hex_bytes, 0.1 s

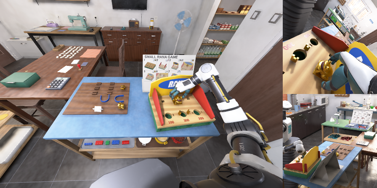R 260 472 434, -6 99 8, -99 -5 -15, 68, tips 15 4 124, 24 87 126, 6 87 125, -10 40 65, -21 39 59. Base. Head -17 41. Camera 1375, 2 72 70, 100 -2 0

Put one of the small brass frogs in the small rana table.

7FA8077BF800800800548800800800800800800800800800800800800800800800800800800800800
